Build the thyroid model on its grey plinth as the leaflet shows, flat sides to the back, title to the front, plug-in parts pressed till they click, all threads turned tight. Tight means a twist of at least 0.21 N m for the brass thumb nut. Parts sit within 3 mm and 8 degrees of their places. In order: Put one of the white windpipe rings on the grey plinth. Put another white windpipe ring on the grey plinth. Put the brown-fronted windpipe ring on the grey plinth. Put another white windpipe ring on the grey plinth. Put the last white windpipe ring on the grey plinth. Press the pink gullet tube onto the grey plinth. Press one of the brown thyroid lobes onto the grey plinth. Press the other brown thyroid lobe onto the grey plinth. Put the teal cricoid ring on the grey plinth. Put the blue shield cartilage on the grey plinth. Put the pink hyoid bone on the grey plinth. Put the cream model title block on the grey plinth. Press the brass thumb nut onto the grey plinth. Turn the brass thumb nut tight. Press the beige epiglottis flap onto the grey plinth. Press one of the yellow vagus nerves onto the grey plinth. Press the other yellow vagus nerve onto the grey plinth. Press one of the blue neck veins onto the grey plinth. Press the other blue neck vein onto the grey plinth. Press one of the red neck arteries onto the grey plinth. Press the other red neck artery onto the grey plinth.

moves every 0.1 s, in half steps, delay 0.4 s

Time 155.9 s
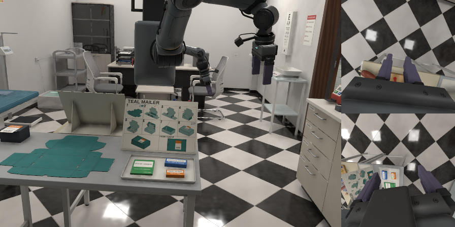C516 R585541524510597520513519403094e510471476 L574610765533594497503496400029e482523750

L481516520490438502500
L481516520489438500500
L480516517489436500500
L483514517490436499500
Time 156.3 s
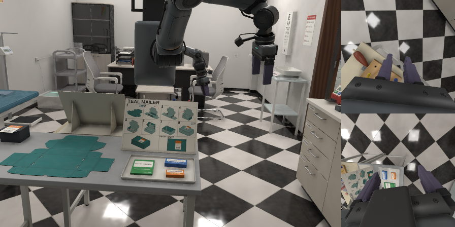C516 R585541524510597520513519403094e510471476 L569613770530595502544488411029e481520750

L483514517490436499505
L483514517491436497500
L485514516491436497509
L485514516493436496500
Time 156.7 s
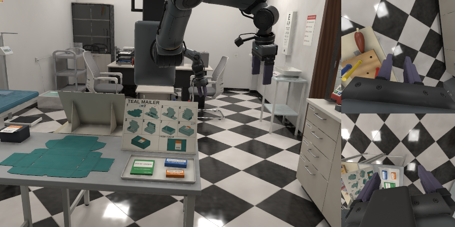C516 R585541524510597520513519403094e510471476 L564617775526596508584481449029e481520750

L485516516493436496505
L482516516494436494500
L485514516496436493505
L485514516496436493500
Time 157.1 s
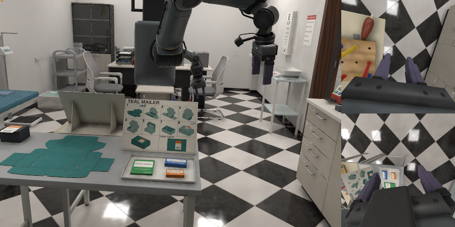C516 R585541524510597520513519403094e510471476 L560620779523597513597478496038e481521750

L483514517496436493505
L482514516496438490500
L483516514497438489500
L485516516497436489500
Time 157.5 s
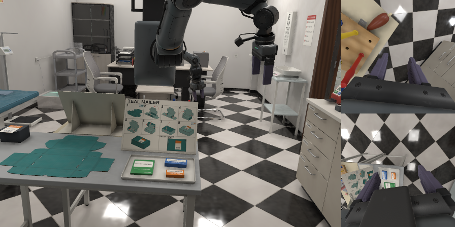C516 R585541524510597520513519403094e510471476 L557624783519596519586474544048e481522750

L485516516497436489500
L485516516498436487500
L483516517500438486500
L483516517500438486500
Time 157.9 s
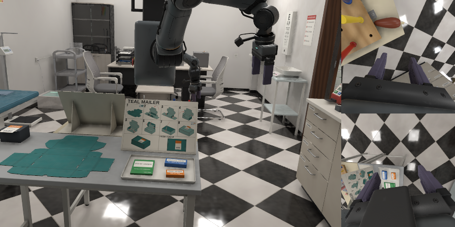C516 R585541525510597520513519403094e510471476 L553627786515596524553471580053e481523750

L483516517501436484500
L482518516501438484500
L480520517503438483500
L482520519503438483500
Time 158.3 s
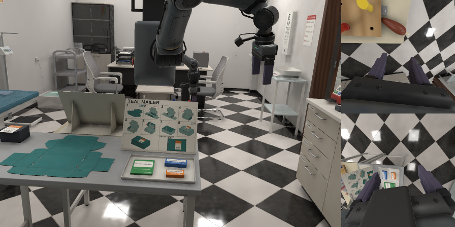C516 R585541524510597520513519403094e510471476 L549631790512595529506470595053e482525750

L481520520502440480500
L482522519502442480500
L480526517504446482500
L485526513504454484500
